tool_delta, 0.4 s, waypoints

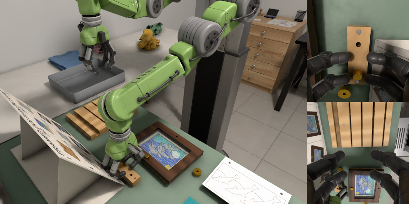R -192 349 710, 1 100 0, 69 -1 73, 38, tips 18 -27 146, 18 27 146, -18 27 146, -18 -27 147. L -91 581 449, 0 100 0, -68 1 -73, 22, tips 19 19 130, 18 -19 130, -18 -19 130, -18 19 130. Base. Camera 610, 0 58 82, 100 0 0

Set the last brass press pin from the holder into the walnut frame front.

R500500500t500500500i500500500m500500500r500500500 L500500500500500500491t500495500i500504500m500504500r500495500 B500500500
